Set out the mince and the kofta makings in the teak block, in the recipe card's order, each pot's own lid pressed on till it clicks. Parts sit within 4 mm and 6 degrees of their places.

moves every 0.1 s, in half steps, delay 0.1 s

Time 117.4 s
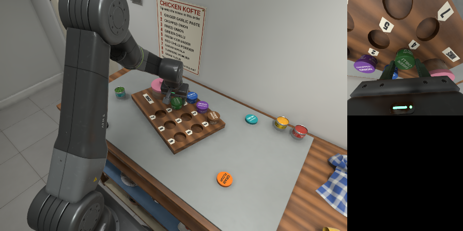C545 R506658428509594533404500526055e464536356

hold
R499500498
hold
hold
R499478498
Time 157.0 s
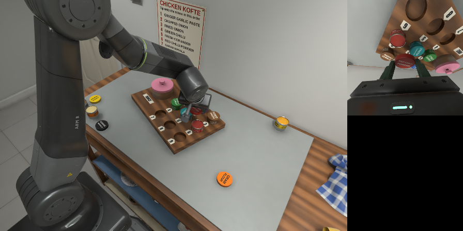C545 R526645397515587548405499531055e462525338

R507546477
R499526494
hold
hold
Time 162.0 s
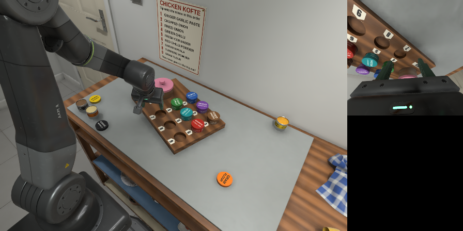C545 R474646409506593537401500516069e437519339

R393504525492490501500
R393504525493490503500
R395506525493492503500
R395506525492492501500
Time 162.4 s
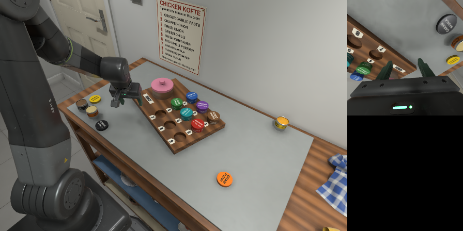C545 R451647415503595532400500509069e428520342

R395504525492490501500
R393504525495490502500
R395504525495490502500
R395504525492490501500
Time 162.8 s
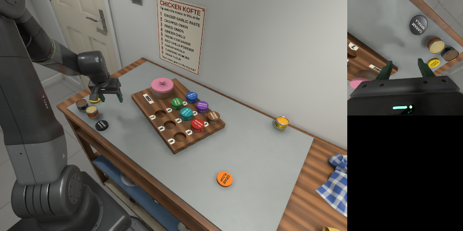C545 R426649421501597526400500502069e419522346

R396504526492490501500
R396506526492490501500
R399506525492490501500
R405508522494490501500
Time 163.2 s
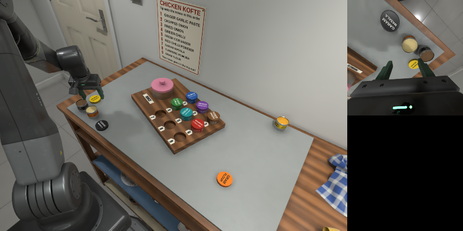C545 R406650426499598521400500495069e410526352

R427514517496492500500
R454518509496496502500
R480512504
R496504500
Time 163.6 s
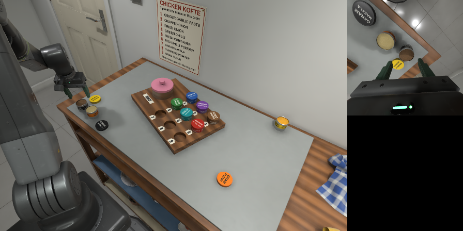C545 R392653430499599517400500491069e404529356

hold
hold
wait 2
R504498498
hold
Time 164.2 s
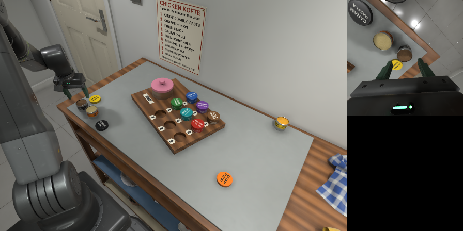C545 R392653430498599517400500491069e404529356

R503500497
hold
hold
R501510497
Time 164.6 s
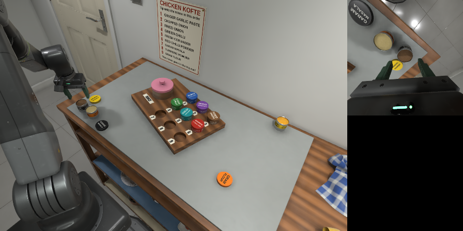C545 R393653430498599517400500491069e404529356

R501524497
R501538497
R500546496
R499540498
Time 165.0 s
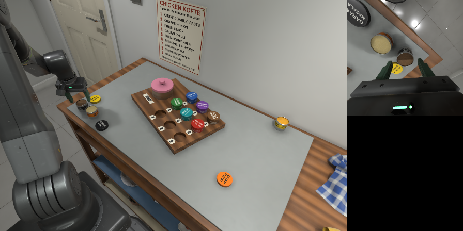C545 R392662429498599517400500491069e402532361

R499528498500500500468
R501516497
R501508497
hold
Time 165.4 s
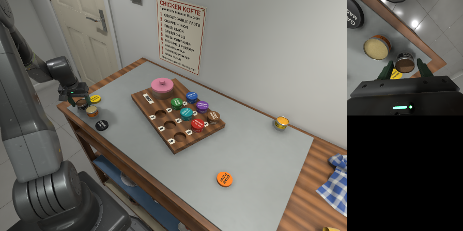C545 R392665429498599517400500491049e401534363

hold
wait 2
R502494499
R502488499
R501470497
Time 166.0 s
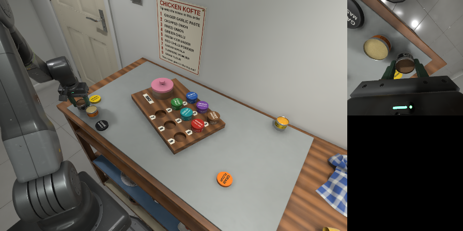C545 R392664430498599517400500491049e401534363

R501456497
R501448497
R500450500
R500468500
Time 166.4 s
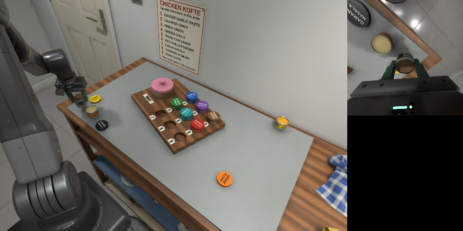C545 R392654430498599517400500491049e404529357

hold
hold
R512486497
R528472494500502500500
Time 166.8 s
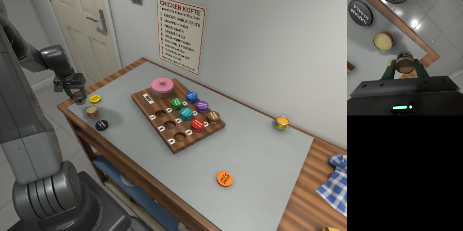C545 R394652429498599517400500491049e404529356

R559468489500508500500
R584476487500512500500
R599486487500512500500
R605494484500514500500
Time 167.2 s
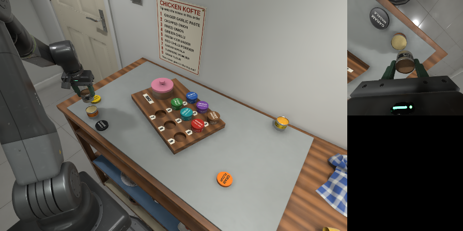C545 R412648427499599517400499499049e413525351

R605498484502514499500
R605500484501514497500
R605502484499514498500
R606504483500512500500
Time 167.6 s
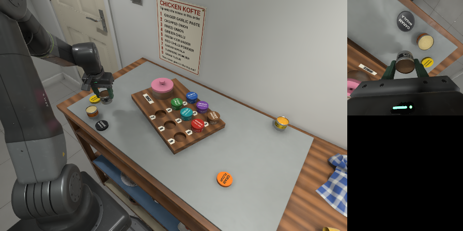C545 R431648424501599517400500508049e421524350

R606502483500512500500
R605502484499514498500
R605502484499514498500
R605504484501514497500
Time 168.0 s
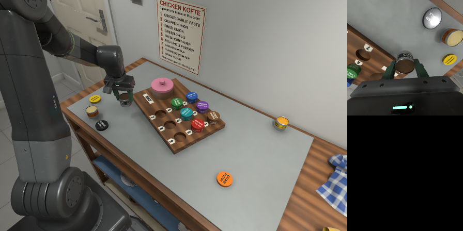C545 R453649421502599517402499517049e431524351

R605504484502514499500
R604504482500512500500
R602506483499512498500
R595510487499512498500
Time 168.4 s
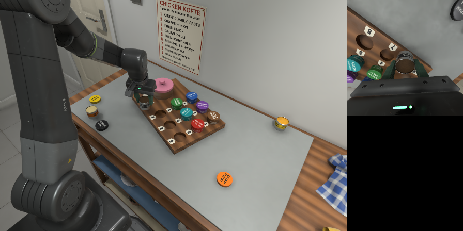C545 R478651417504599516404500528049e441525353

R571514488499510498500
R546514491500506500500
R522508495
R507500497502502499500
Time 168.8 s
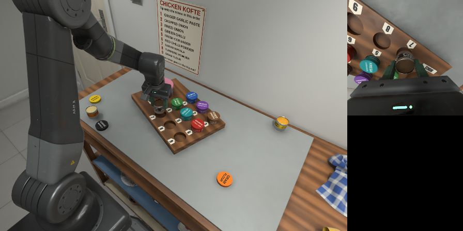C545 R487653416505599516405499531049e447528355

R499498498
hold
hold
hold
hold
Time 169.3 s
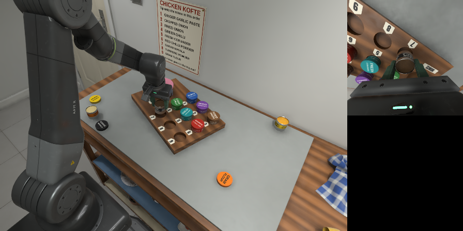C545 R487653416505598517405500532049e446528355

R497498499
hold
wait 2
R498512496
R498526496
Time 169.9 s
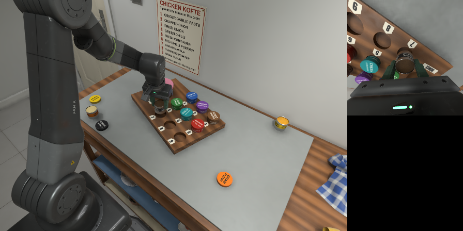C545 R487654416505598517405500532049e447528356

R499532498
R499528498
R498526496
R498524496500500500515
